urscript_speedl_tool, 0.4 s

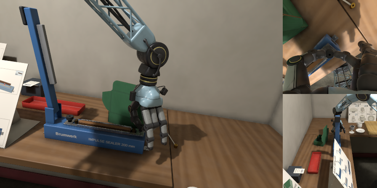R 42 350 585, -1 100 -1, 58 0 -81, 20, tips 0 -23 157, 30 95 176, 0 20 160, -30 94 176. Camera 437, 4 34 94, 99 -12 0

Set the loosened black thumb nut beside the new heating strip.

speedl(in_tool([0.030, 0.021, -0.031, -0.04, 0.01, 0.02]), a=5)
rq_move(246)
set_thumb([0.000, 0.000, 0.000])
set_index([0.000, 0.000, 0.000])
set_middle([0.000, 0.000, 0.000])
set_ring([0.000, 0.000, 0.000])
